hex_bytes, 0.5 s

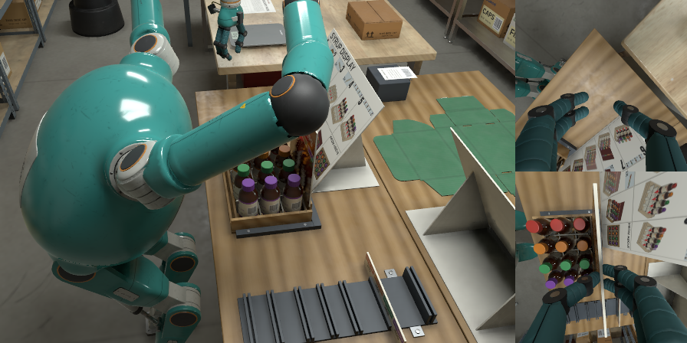R 116 588 869, 11 99 -3, 98 -11 15, 0, tips 0 -8 145, 12 7 146, -12 8 146. L -69 663 1283, 1 100 0, 63 0 77, 35, tips 0 26 146, 12 -26 147, -12 -25 146. Base. Camera 856, 1 67 74, 100 -1 0

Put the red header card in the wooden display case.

8487FF87A7F0809801FFF800800800800800800800800800800800800800800800B93800800800800800800800800800800800800
